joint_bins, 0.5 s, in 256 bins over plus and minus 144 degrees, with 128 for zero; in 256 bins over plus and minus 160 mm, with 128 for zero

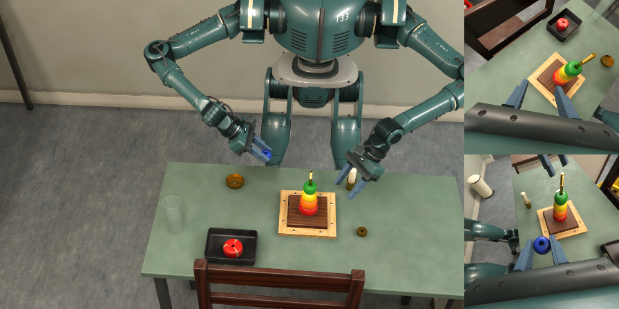R joints 61 63 -74 110 -69 52 -55, 421 -144 177, 5 73 -69, 100 -7 0, 31. L joints 80 44 -94 100 -99 45 0, 528 93 165, 33 -49 -81, -84 -55 -1, 53. Torso joints 389. Base. Camera 1668 -62 1464, -69 -10 -72, -11 99 -3

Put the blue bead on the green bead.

138 115 127 120 125 131 140 53 130 122 127 122 119 145 163 123 128 128 128 128
